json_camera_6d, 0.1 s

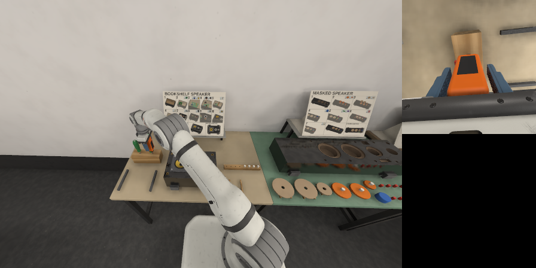R -336 72 866, -2 71 71, -5 71 -71, 62. Base. Head 2 44. Camera 816, 0 -72 -70
{"arm": {"position": [-0.336, 0.072, 0.866], "rotation": [0.999, 0.045, -0.021, -0.047, 0.706, -0.707], "gripper": 0.062}, "base": [0.000, 0.000, 0.000], "head": [0.035, 0.773]}

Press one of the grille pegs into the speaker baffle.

{"arm": {"position": [-0.336, 0.065, 0.860], "rotation": [0.999, 0.045, -0.021, -0.047, 0.706, -0.707], "gripper": 0.062}, "base": [0.000, 0.000, 0.000], "head": [0.035, 0.773]}
